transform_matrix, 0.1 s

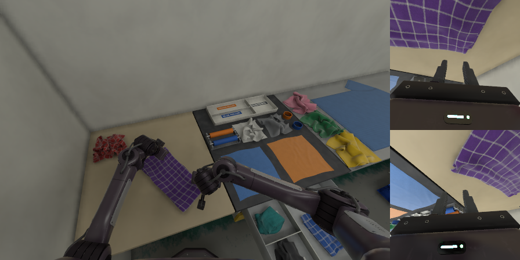R 451 -50 907, 47 -7 -88, 15 99 1, 34. L 594 165 907, 48 -12 -87, 57 80 20, 34. Base. Head 0 49. Camera 134 0 1591, 66 0 -75, 0 -100 0
right matrix: -0.870 0.151 0.469 0.451 0.136 0.988 -0.066 -0.050 -0.474 0.007 -0.881 0.907; gripper: 0.034
left matrix: -0.672 0.568 0.475 0.594 0.589 0.799 -0.121 0.165 -0.448 0.199 -0.871 0.907; gripper: 0.034
base: 0.000 0.000 0.000
head: 0.001 0.849

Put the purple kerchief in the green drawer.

right matrix: -0.871 0.021 0.490 0.450 0.005 0.999 -0.034 -0.049 -0.491 -0.027 -0.871 0.910
left matrix: -0.656 0.561 0.505 0.581 0.589 0.799 -0.121 0.160 -0.471 0.218 -0.855 0.909
